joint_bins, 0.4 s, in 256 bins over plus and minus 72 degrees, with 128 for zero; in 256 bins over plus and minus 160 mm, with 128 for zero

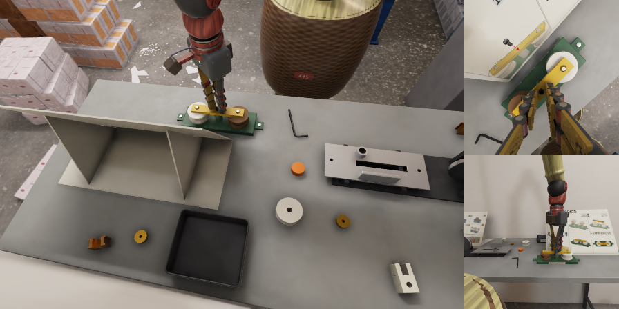R joints 24 10 35 103 0 32 -165, 470 -192 73, -1 0 -100, -63 -78 0, 16. Torso joints 243. Camera 865 0 567, -46 -20 -87, -29 96 -7

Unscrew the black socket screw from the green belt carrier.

127 129 128 127 127 129 172 31 128
